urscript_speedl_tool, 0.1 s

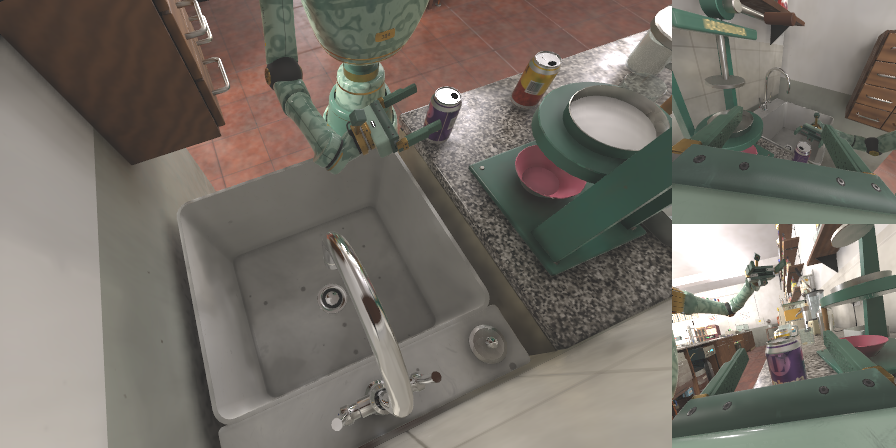R 158 469 512, 91 -29 30, 31 -2 -95, 105. L 421 225 623, -64 11 -76, -75 10 65, 110. Camera 934, -4 89 46, 100 5 0

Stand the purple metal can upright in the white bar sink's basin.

speedl(in_tool([0.007, 0.013, -0.008, 0.00, -0.08, -0.14]), a=5) # right
rq_move(12) # right
speedl(in_tool([0.000, 0.000, 0.000, 0.00, 0.00, 0.00]), a=5) # left
rq_move(0) # left
